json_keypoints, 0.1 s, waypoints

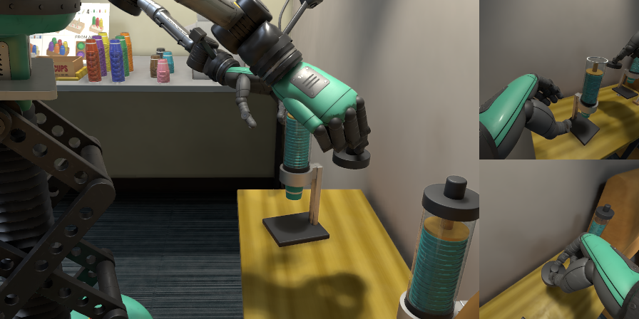R 438 -405 231, 52 10 -85, 21 -98 1, 5, tips 16 31 125, 16 57 125, 7 46 63, -10 44 56, -22 42 51. L 437 -133 185, -8 -71 -70, -86 40 -31, 42, tips 15 -18 124, 21 -75 126, 4 -75 125, -12 -76 121, -27 -78 109. Camera 76 -888 456, 35 85 -39, 93 -37 1
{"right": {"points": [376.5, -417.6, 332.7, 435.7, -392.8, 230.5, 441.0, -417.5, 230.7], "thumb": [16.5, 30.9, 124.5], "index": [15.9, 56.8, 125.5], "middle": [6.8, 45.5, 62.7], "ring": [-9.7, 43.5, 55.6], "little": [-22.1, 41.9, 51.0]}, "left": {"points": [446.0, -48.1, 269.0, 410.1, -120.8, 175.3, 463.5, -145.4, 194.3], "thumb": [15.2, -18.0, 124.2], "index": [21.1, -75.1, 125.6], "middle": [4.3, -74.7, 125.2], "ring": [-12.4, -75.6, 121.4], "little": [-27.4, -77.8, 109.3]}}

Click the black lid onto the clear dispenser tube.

{"right": {"points": [389.2, -378.7, 372.3, 447.2, -352.3, 270.1, 452.8, -371.5, 270.3], "thumb": [18.0, 53.1, 116.4], "index": [20.0, 35.6, 116.4], "middle": [6.7, 45.2, 63.2], "ring": [-9.8, 43.7, 55.4], "little": [-21.4, 41.0, 50.8]}, "left": {"points": [446.0, -47.9, 269.3, 410.2, -120.8, 175.7, 463.2, -145.2, 194.6], "thumb": [15.0, -18.0, 124.1], "index": [21.0, -74.3, 125.6], "middle": [3.6, -73.3, 124.6], "ring": [-12.5, -75.7, 121.4], "little": [-27.4, -78.0, 109.3]}}
